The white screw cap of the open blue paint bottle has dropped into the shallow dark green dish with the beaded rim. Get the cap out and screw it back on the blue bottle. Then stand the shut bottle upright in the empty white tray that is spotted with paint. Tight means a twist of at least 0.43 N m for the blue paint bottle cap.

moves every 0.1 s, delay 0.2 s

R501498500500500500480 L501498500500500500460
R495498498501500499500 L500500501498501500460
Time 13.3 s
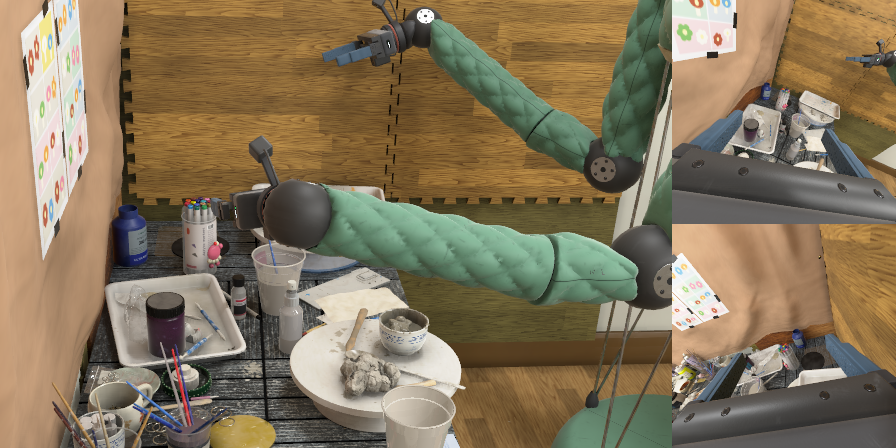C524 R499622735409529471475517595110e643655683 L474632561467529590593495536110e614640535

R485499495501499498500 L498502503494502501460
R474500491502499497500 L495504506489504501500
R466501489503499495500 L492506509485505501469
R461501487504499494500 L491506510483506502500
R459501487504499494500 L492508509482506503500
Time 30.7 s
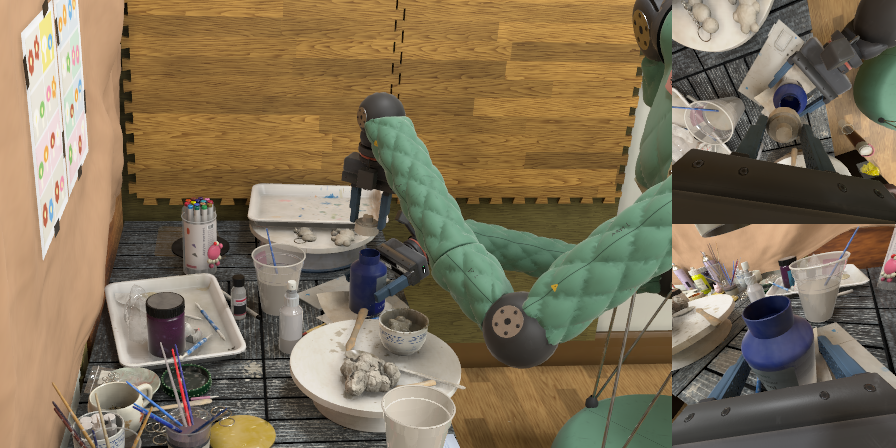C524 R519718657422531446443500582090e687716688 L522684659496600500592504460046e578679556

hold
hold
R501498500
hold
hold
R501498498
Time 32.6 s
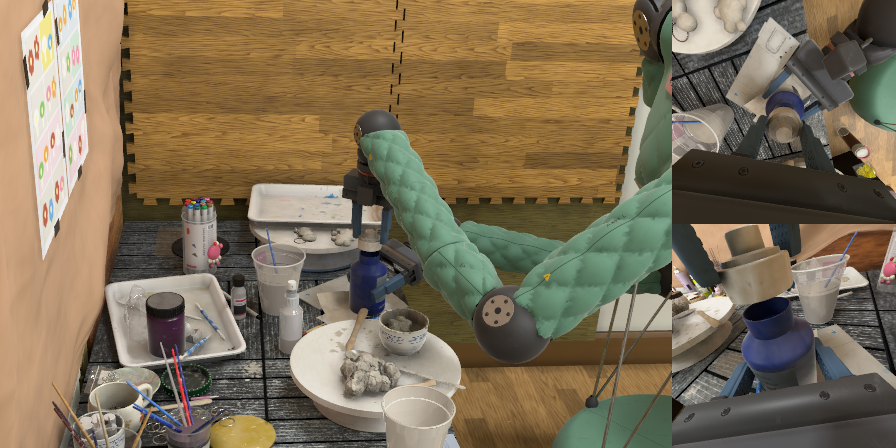C524 R519717657421530446444500583072e687717688 L522692659499600500592501460046e573673550

Le495493496
R501498500500500500500
L501499499
hold
hold
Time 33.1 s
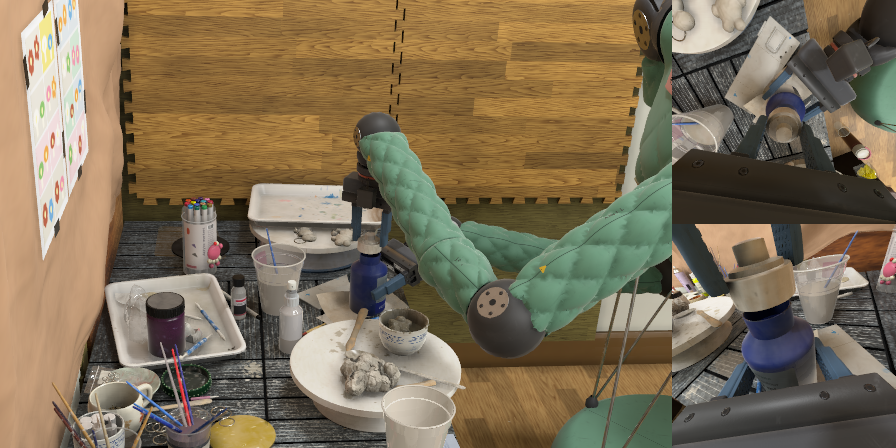C524 R519717657421530446444500583072e687716688 L522693659499600500592501460046e571669548

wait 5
L501500499e496496498
L502501499500500499500e494492495
L501502498e493491494
L500503499e495492495
L501504500e498496497
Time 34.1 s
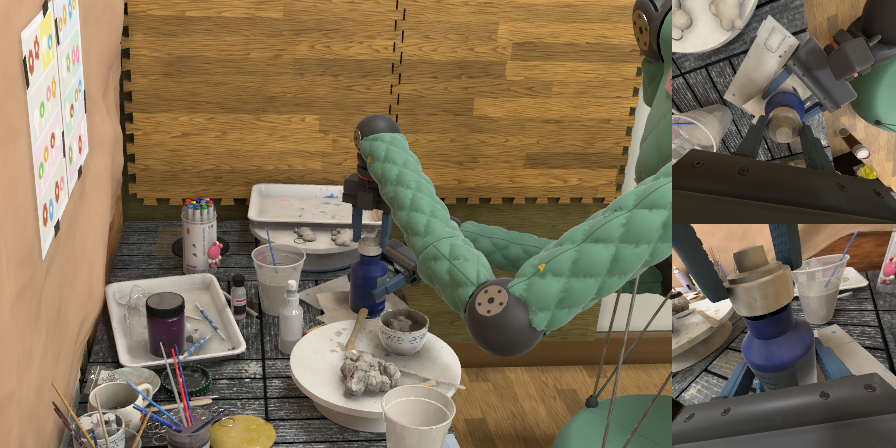C524 R519717657421530446444500583072e687716688 L523694659500600500592500460046e569668546

L501504500
L501504500
L501504500
L501504500
L501504499
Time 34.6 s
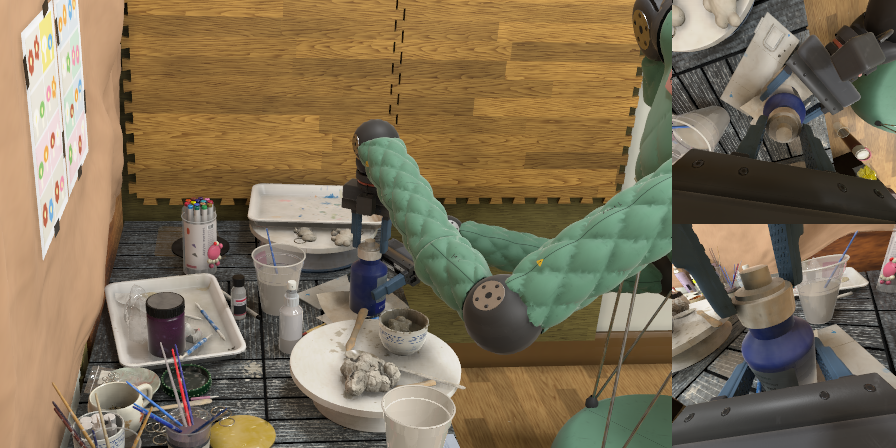C524 R519717657421530446444500583072e687716688 L523697659500600500592500460046e568666545

L501504499
L501499499
hold
hold
hold
hold
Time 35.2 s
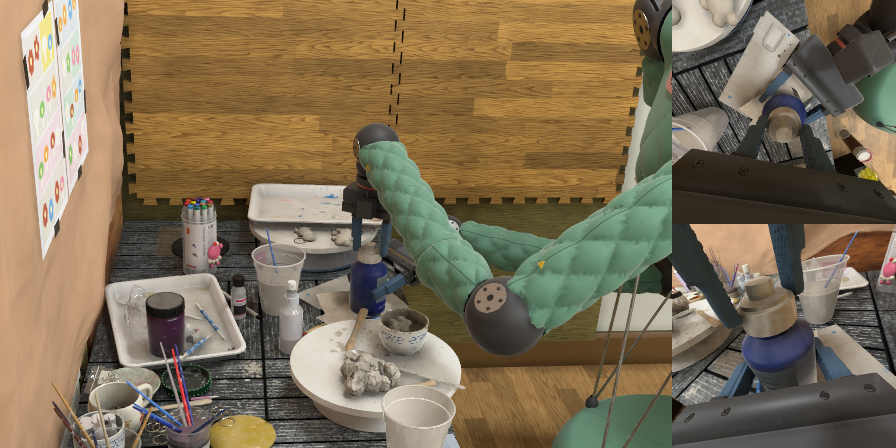C524 R519717657421530446444500583072e687716688 L523699659500600500592500460046e569667545

hold
L500498499500501500500
L500499499500511500500
L500500499500524501500
L500501499500533501500
L500501499500536500500
L500501499500538500500
L500500499501539500500
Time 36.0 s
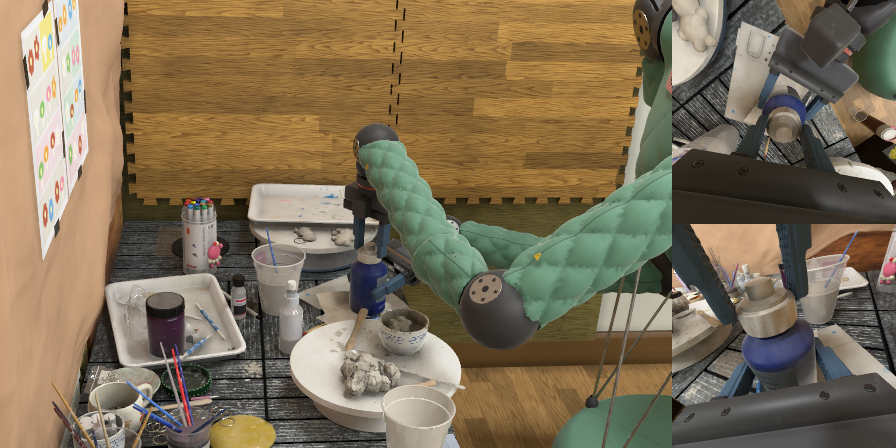C524 R519717657421531446444500583072e687716688 L523699659500600500572500430046e567663543

L500500499500538501500
L500501499500538501500
L500501500500539500500
L500500500500538500500
L500500500501538501500
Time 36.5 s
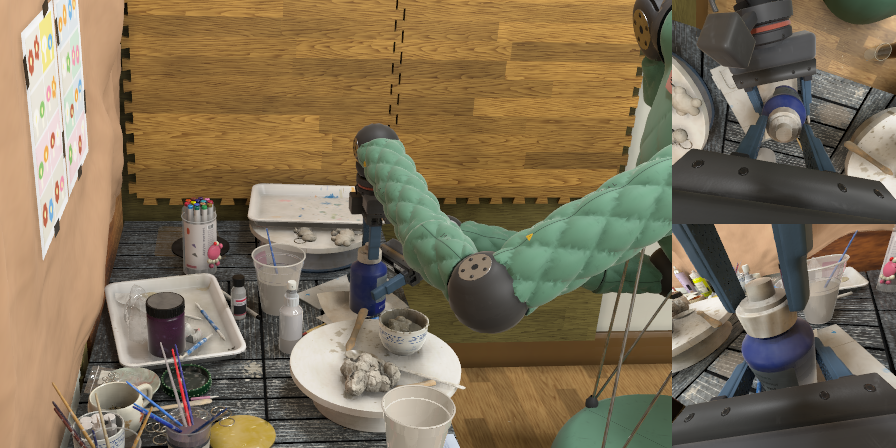C524 R519717657421531446444500583072e687716688 L523699659500600500511500401046e561655540

L501501499501538500500
L500500499500538500500
L500500500500538500500
L500500500501538500500
L501500500501538501500
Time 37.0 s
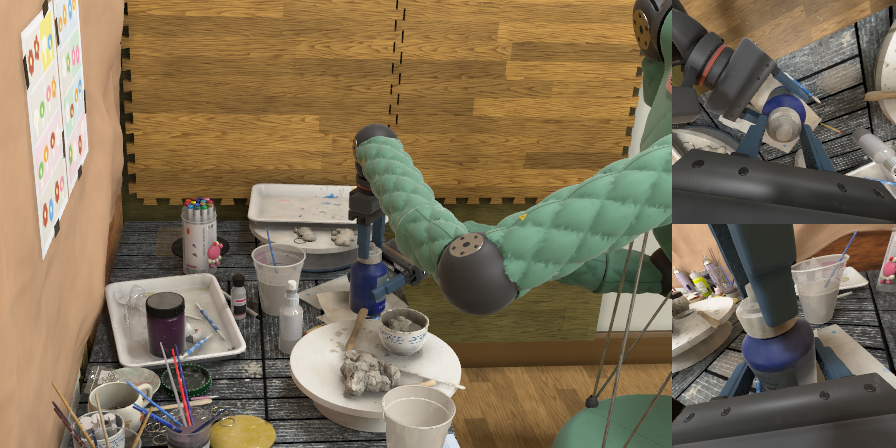C524 R519717657421531446444501583072e687716688 L523699659501600500439501421046e556645538

L501500500501539500500
L501500500500538500500
L500500500500538500500
L501500500500538500500
L501500499501538500500
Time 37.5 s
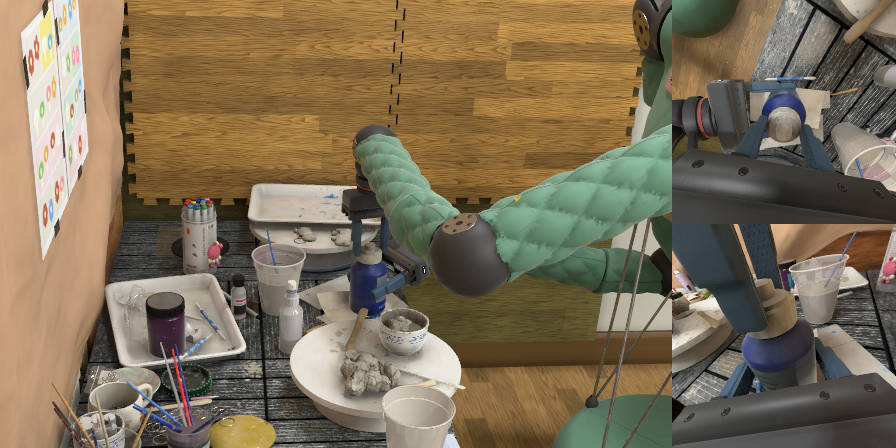C524 R519717657421530446444500583072e687716688 L523699659501600500404501471046e553639537

L501499499501539500500
L501499500500538500500
L501500500500538500500
L501500500500538500500
L501500499500538500500
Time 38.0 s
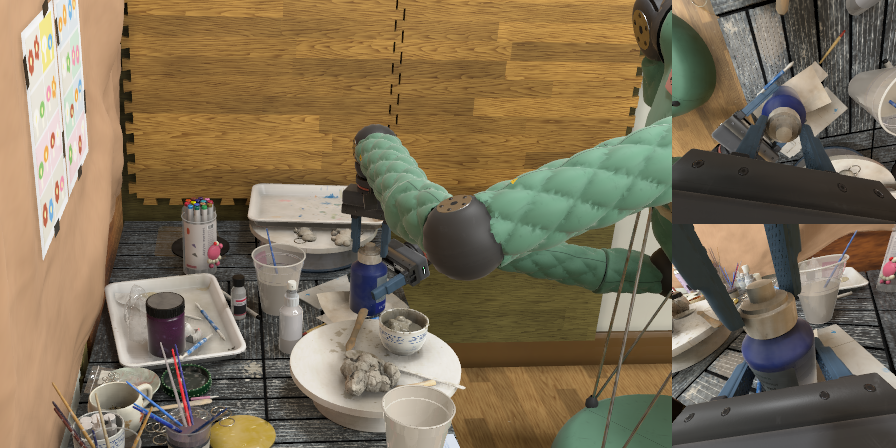C524 R519717657421530446444500583072e687716688 L523699659501600500408500539046e550632537

L501499499500538500500
L501499499500538500500
L501499500499538500500
L501500500499537500500
L501499499500538500500
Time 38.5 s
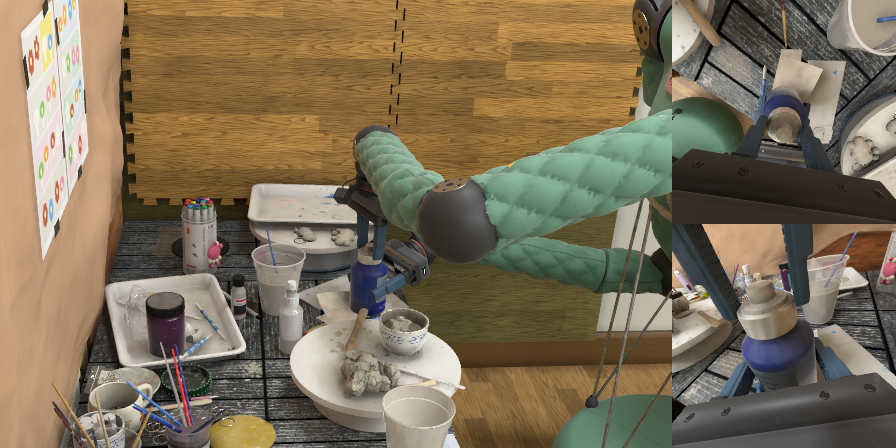C524 R519717657421530446444500583072e687716688 L523699659501600500455500589046e548626537

L501499499500536500500
L501499499499529500500
L501500499499523500500
L501500499499519500500
L501499499499514500500
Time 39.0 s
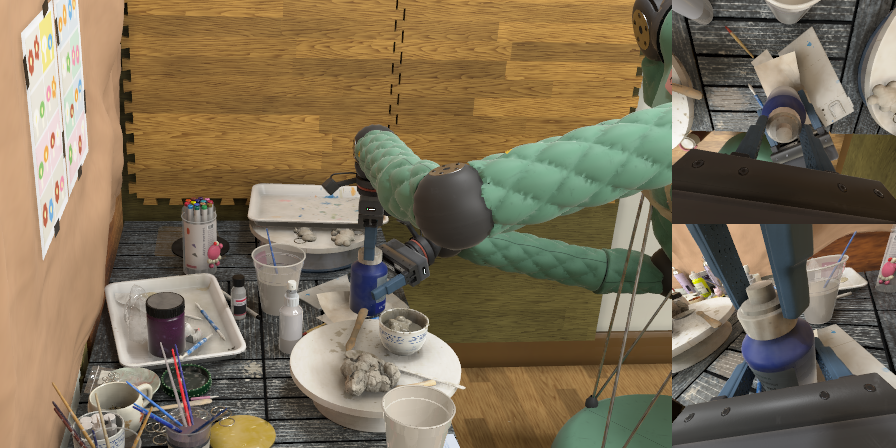C524 R519717657421530447444500583072e688716688 L523699659501600500513500599046e546621538

L501500499499511500500
L501500499499508500500
hold
hold
L501498499500500500500
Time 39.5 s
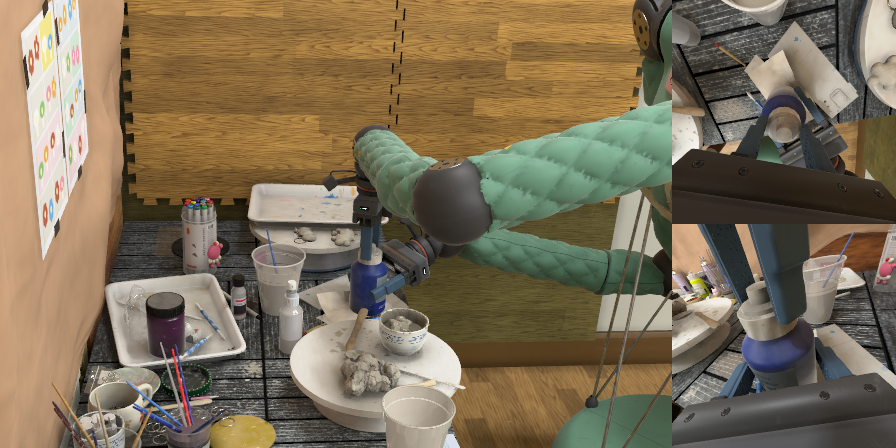C524 R519717657420530448445500584072e688716686 L523699659501600500531500595046e546619538

hold
hold
hold
L501499500500501500520
hold
hold
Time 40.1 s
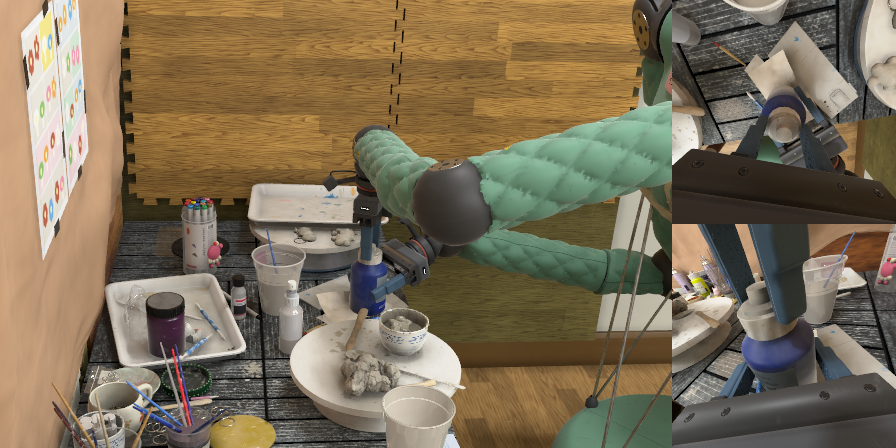C524 R519717657421530447445500583072e688716687 L523699659501600500530500596046e546620538

L500498499
L500497499
L501488499500503501500
L501476498
L498467496
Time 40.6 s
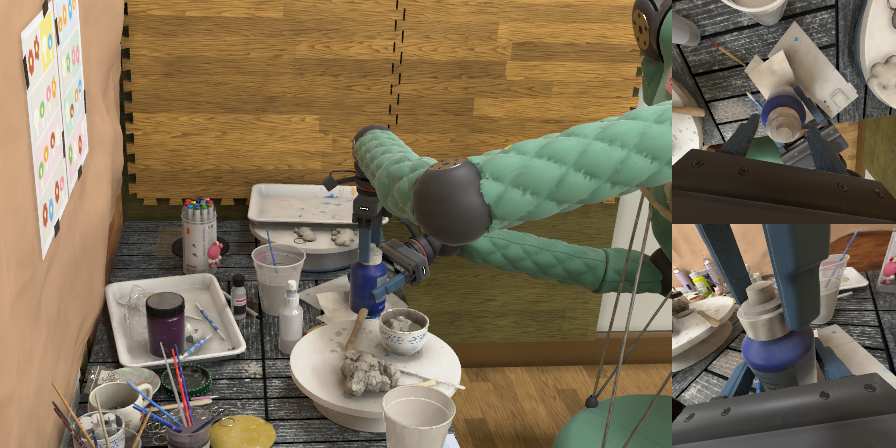C524 R519717657421531446444500583072e687716688 L523699659501600500530500595066e546619538

L494465493500500501500
L485467486502500506500
R500497499 L479473480504500511500
R500488500 L475479476505500513500
R500477501500501500500 L473482475506500513500
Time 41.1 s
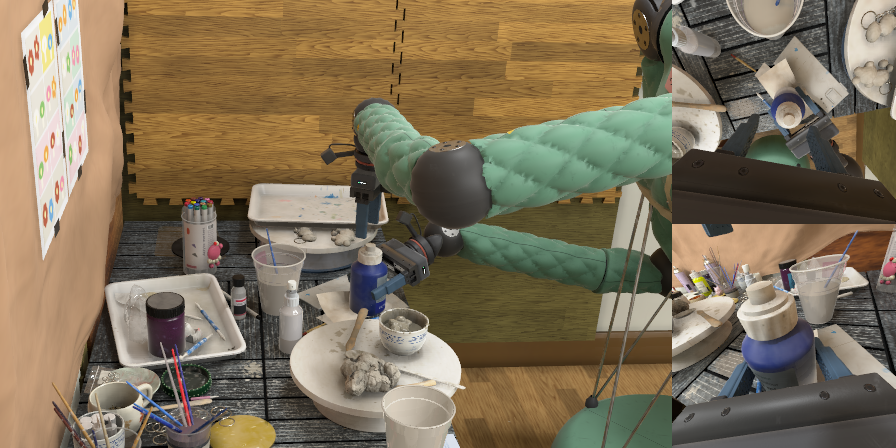C524 R519717657421530446444500583072e687716688 L519684656497600501533500594066e545611533

R498465507500504500500 L473483474506500513500e508490467
R495456514500506501500 L472482473505500513500
R491455524500507501500 L473482474505500513500
R487459533500508500500 L473484474505500513500
R484466540500508500500 L476485477505500511500
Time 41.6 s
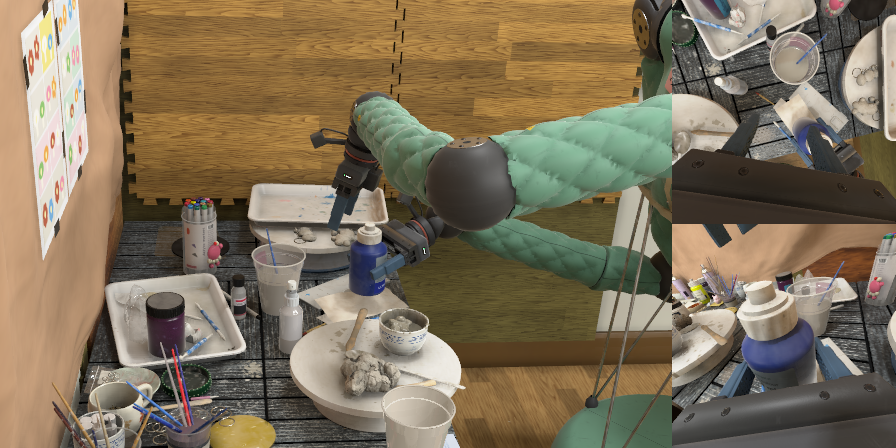C524 R518705660419531450448500585072e685717683 L505675643473596510533499594066e548604516

R483471544500508500500e472504508 L481487482504500509500
R482478548500508501500 L489492490502500506500
R482483549500508501500 L497496497
R481486551500508501500
R481489551500508500500e473500514
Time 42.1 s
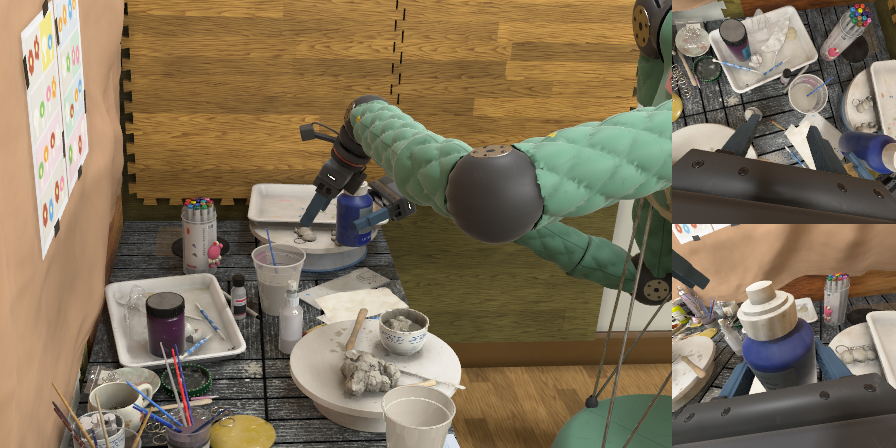C524 R509689681413531462460500592072e673718685 L494669633457589517533498594066e553602504

R481492551500508500500e474500516
R482495550501508500500e475499515
R482498550501508500500e476499514
R482500550500508500500e477498513
R482506550500508500500e479498512
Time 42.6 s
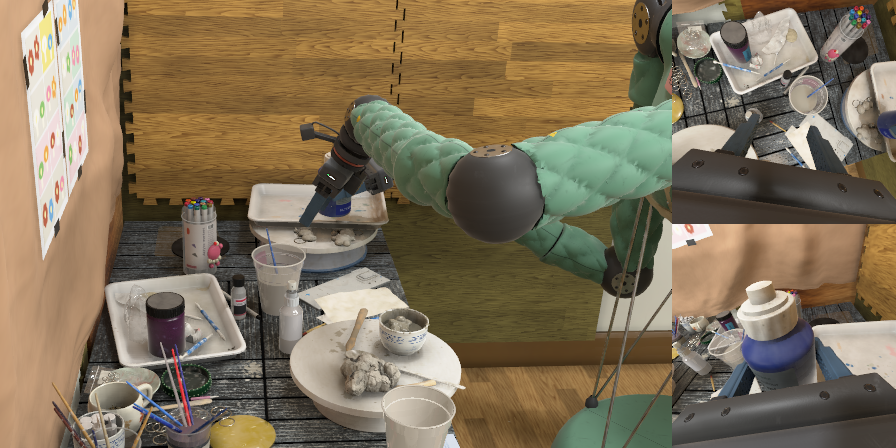C524 R499685708408531474473500596072e661718692 L494669633457589517533498594066e553602504

R482510548500508501500e481498511
R486517539501508500500e486499506
R491521528501507500500
R496519513
R499515504
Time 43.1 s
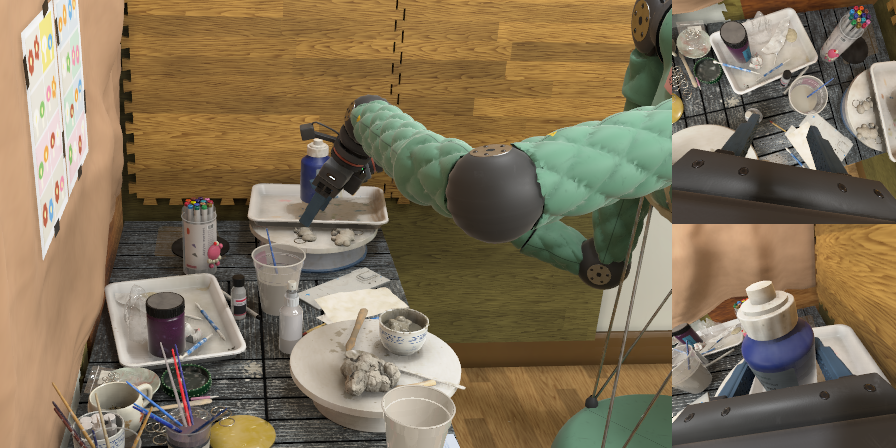C524 R489690733406531487487500599072e652717699 L494669633457589517533498594066e553602504

R501508500
hold
hold
hold
hold
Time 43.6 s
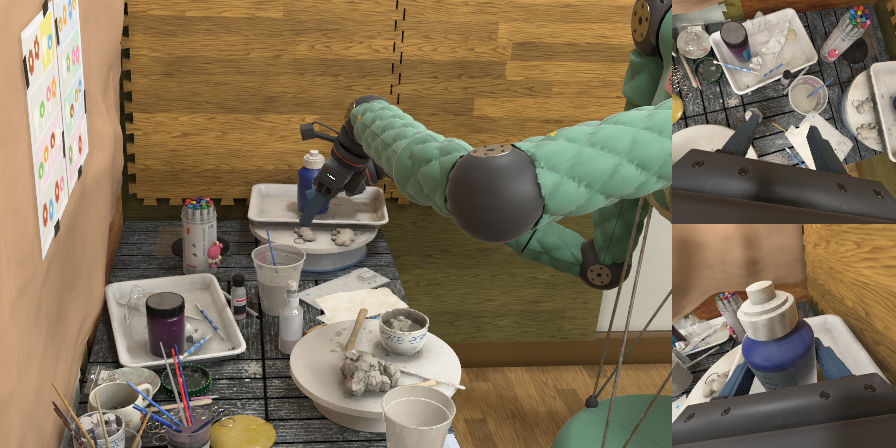C524 R488697736405531491490499599072e652718698 L494669633457589517533498594066e553602504

hold
R501499499
R501501500
R501503500
R500502500
R500502499
R501503499
R501497499
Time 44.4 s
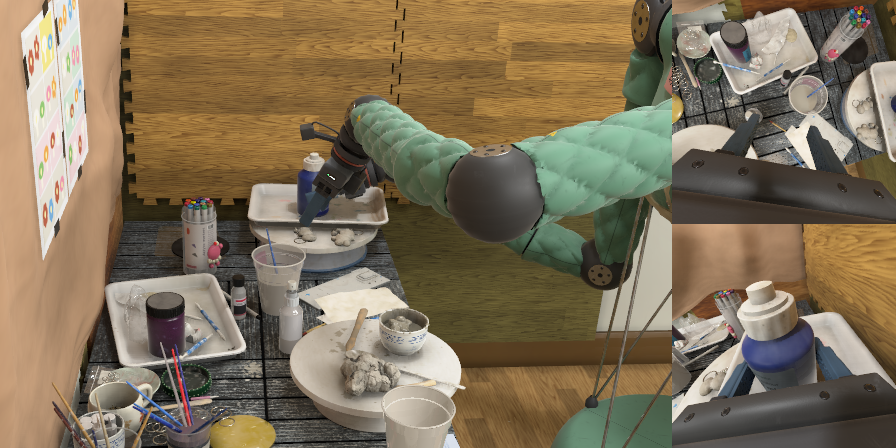C524 R488699737405531491490499599072e653718698 L494669633457589517533498594066e553602504

hold
hold
hold
hold
hold
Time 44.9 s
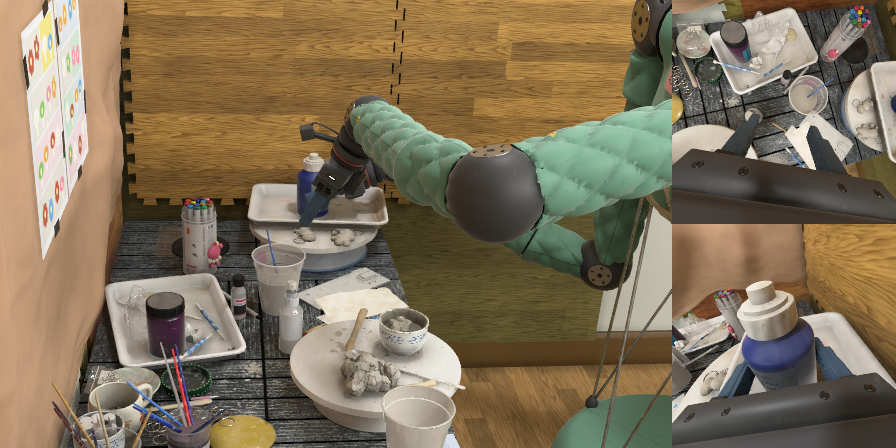C524 R487699736405531490490499599072e652718698 L494669633457589517533498594066e553602504

R501498500
R501499500500500500522
hold
hold
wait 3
R502498499
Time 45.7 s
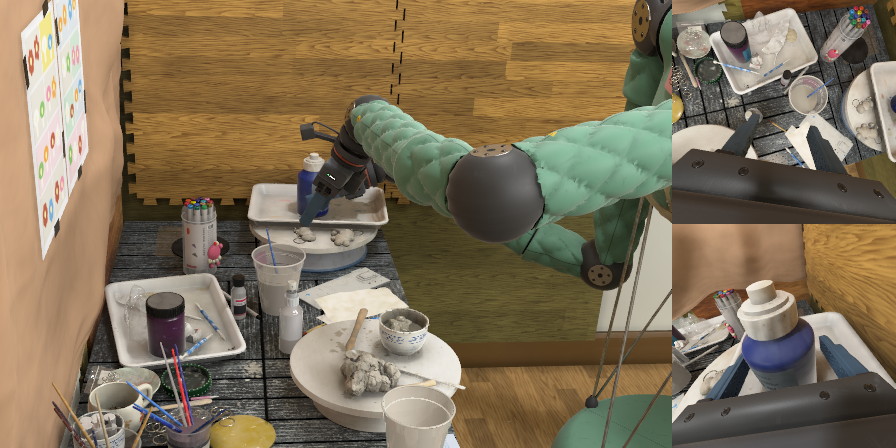C524 R488699737405531491490499599094e652718698 L494669633457589517533498594066e553602504

R510495500500500499500
R519491501500500497500
R530486502501500495500
R537483503501500492500e517500505
R534481503501500489500e511499510
R529479503501500487500e499498511
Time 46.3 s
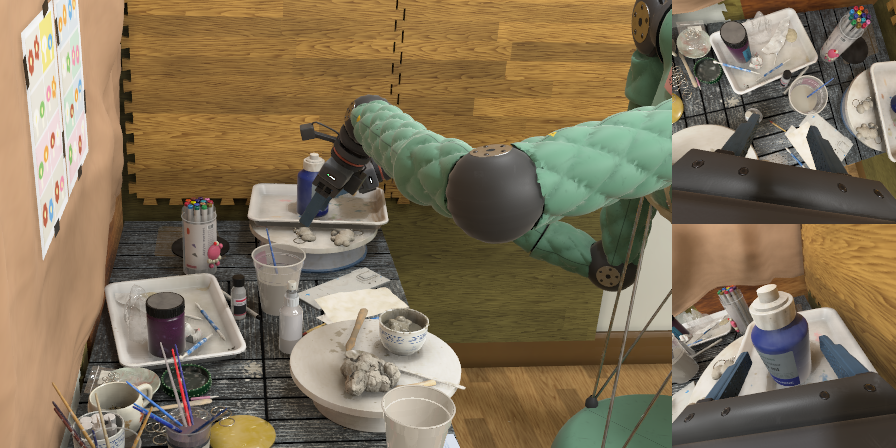C524 R497696737407536491490499599094e657718698 L494669633457589517533498594066e553602504

R524478502501500485500e482500498
R521477502502500483500e465501485
R519477501502500483500e455500479
R518475501502500483500e452498482
R516478501501500485500e461496497 L501498499
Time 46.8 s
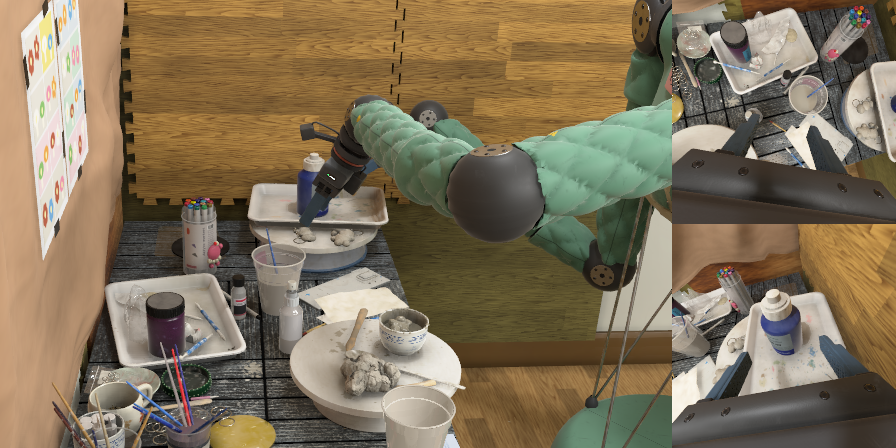C524 R511685739419559492490499599094e654718698 L494669633457589517533498594066e553602504

R513482500501500487500
R509489501
R503494500500500497500 L501498500
hold
R500498499
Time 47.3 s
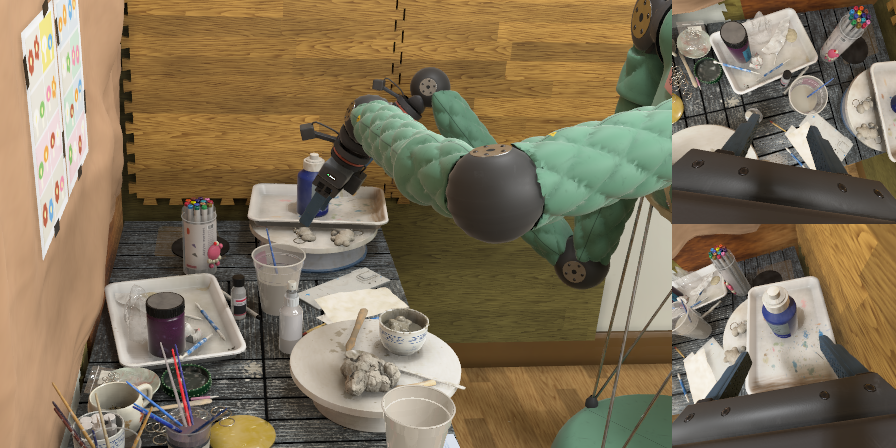C524 R517678740433574494490499599094e640716696 L494669633457589517533498594066e553602504

hold
hold
hold
L501498499
hold
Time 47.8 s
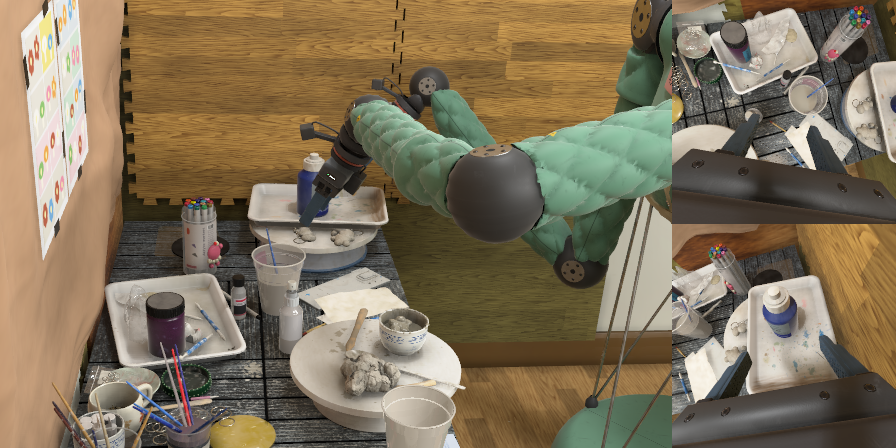C524 R517677739433574493490500599094e639716697 L494669633457589517533498594066e553602504

hold
hold
hold
hold
hold
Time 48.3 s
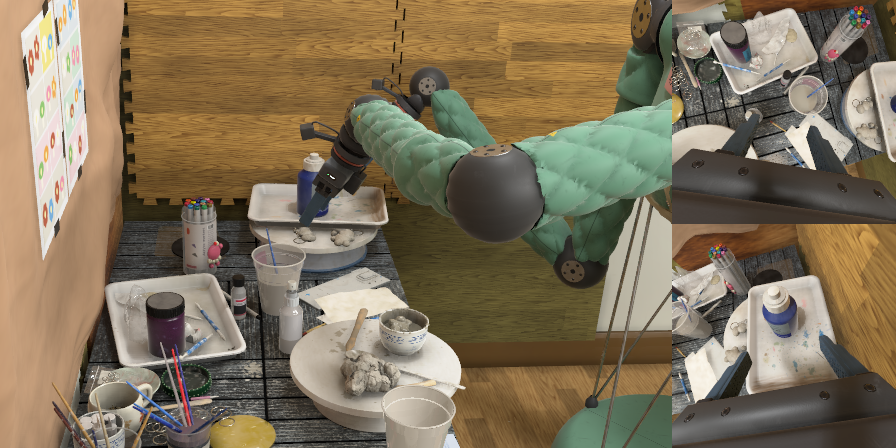C524 R517677739433574493490500599094e639716697 L494669633457589517533498594066e553602504

done
